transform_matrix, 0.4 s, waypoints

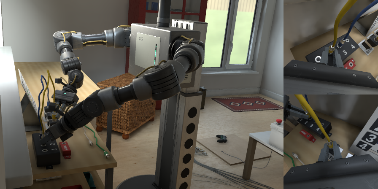R 573 -27 88, 61 45 -65, 60 -80 1, 16. L 672 176 75, 46 -60 -65, -79 -61 -1, 16. Base. Camera 950 1274 601, -51 -81 -29, -85 52 7
right matrix: 0.516 0.599 0.612 0.573 0.394 -0.800 0.452 -0.027 0.760 0.008 -0.649 0.088; gripper: 0.016
left matrix: 0.390 -0.795 0.465 0.672 -0.522 -0.607 -0.600 0.176 0.759 -0.008 -0.651 0.075; gripper: 0.016
base: 0.000 0.000 0.000

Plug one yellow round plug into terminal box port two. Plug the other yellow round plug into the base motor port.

right matrix: 0.528 0.605 0.595 0.573 0.401 -0.796 0.453 -0.027 0.748 -0.001 -0.663 0.080; gripper: 0.000
left matrix: 0.401 -0.799 0.447 0.672 -0.529 -0.601 -0.599 0.176 0.748 0.003 -0.664 0.066; gripper: 0.000
